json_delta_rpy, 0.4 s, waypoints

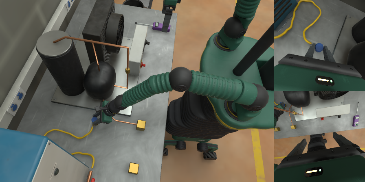R 431 -132 499, 0 0 -100, 0 -100 0, 110. L 744 220 70, 57 8 -82, 14 -99 0, 35. Camera 539 575 1097, -1 -48 -88, -100 -7 5

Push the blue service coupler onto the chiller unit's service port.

{"right": {"position": {"x": 0.1, "y": -0.2, "z": -0.1}}, "left": {"position": {"x": 0.1, "y": 0.3, "z": 5.2}, "rotation": {"roll": 0.1, "pitch": 0.2, "yaw": 0.0}, "grip": 0.23}}
